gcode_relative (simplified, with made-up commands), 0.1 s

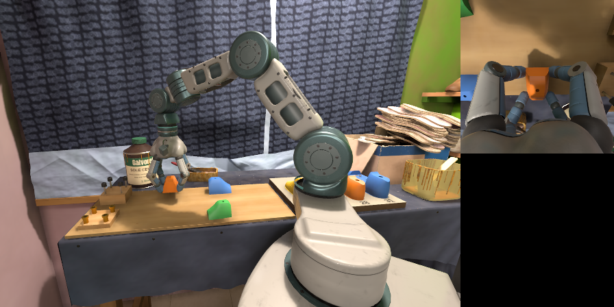R 553 -104 54, 0 0 -100, 100 -9 0, 59, tips 0 -40 157, 40 0 157, 0 38 157, -38 0 157. Base. Camera 55 339 324, 51 -82 -25, -85 -53 1

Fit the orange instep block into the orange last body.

G91 G1 X-14.7 Y-10.8 Z14.1 A0.0 B0.0 C0.0 S43.9
